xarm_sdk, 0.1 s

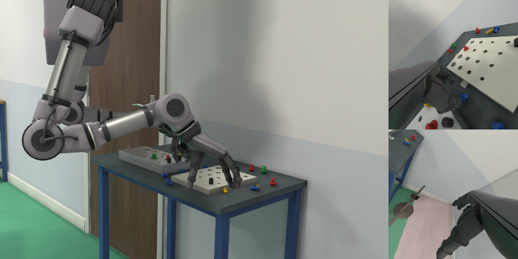R 335 -329 158, 1 -19 -98, 100 8 -1, 96, tips 15 -12 123, 26 105 124, 5 106 125, -16 106 122, -40 102 103. L 376 322 58, 4 0 -100, -99 -16 -4, 13, tips 15 -27 124, 22 -66 126, 5 -44 74, -11 -40 66, -27 -37 59. Base. Camera 64 -1371 500, 20 96 -18, 98 -20 3
right.set_servo_cartesian([335.1, -328.8, 158.4, -179.5, 10.9, 94.9])
right.set_gripper_position(850)
right.move_thumb(15.0, -12.1, 123.1)
right.move_index(25.9, 105.4, 124.4)
right.move_middle(5.0, 106.3, 125.3)
right.move_ring(-16.1, 106.2, 121.7)
right.move_little(-39.7, 102.0, 103.2)
left.set_servo_cartesian([376.4, 322.1, 58.0, -177.7, -0.5, -81.0])
left.set_gripper_position(117)
left.move_thumb(14.9, -26.6, 124.2)
left.move_index(22.1, -65.9, 125.6)
left.move_middle(5.0, -43.7, 74.5)
left.move_ring(-11.3, -39.9, 65.7)
left.move_little(-27.0, -37.4, 59.3)
base.move(0.0, 0.0, 0.0)

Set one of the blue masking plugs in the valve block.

right.set_servo_cartesian([334.8, -328.7, 158.4, -179.5, 10.8, 94.9])
left.set_servo_cartesian([378.2, 318.9, 49.9, -177.6, -0.5, -81.0])
left.set_gripper_position(115)
left.move_thumb(15.2, -27.0, 124.2)
left.move_index(22.1, -65.9, 125.2)
left.move_middle(5.0, -43.7, 74.3)
left.move_ring(-11.4, -39.8, 65.6)
left.move_little(-27.4, -37.7, 58.9)
